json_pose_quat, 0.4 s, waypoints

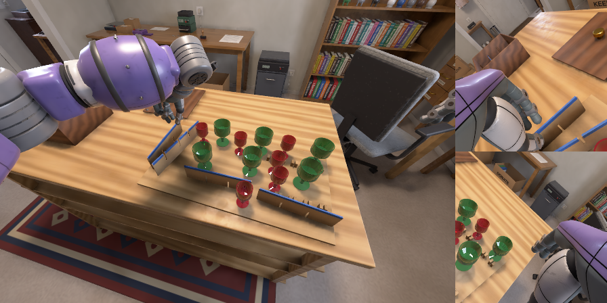R 345 -340 290, 0 0 -100, 100 0 0, 96, tips 15 -12 123, 21 106 124, 4 106 125, -13 107 122. L 594 167 142, 3 6 -100, -48 -88 -6, 12, tips 15 -33 124, 24 -60 126, 6 -60 125, -10 -40 66. Base. Head 0 48. Camera 176 0 456, 67 0 -74, 0 -100 0
{"right": {"position": [0.345, -0.340, 0.290], "rotation": [0.001, -0.707, -0.707, 0.000], "gripper": 0.096, "thumb": [0.015, -0.012, 0.123], "index": [0.021, 0.106, 0.124], "middle": [0.004, 0.106, 0.125], "ring": [-0.013, 0.107, 0.122]}, "left": {"position": [0.594, 0.167, 0.142], "rotation": [0.030, -0.969, 0.247, -0.006], "gripper": 0.012, "thumb": [0.015, -0.033, 0.124], "index": [0.024, -0.060, 0.126], "middle": [0.006, -0.060, 0.125], "ring": [-0.010, -0.040, 0.066]}, "base": [0.000, 0.000, 0.000], "head": [0.000, 0.837]}

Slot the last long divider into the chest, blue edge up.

{"left": {"middle": [0.006, -0.061, 0.125]}, "base": [0.002, -0.013, 0.008]}
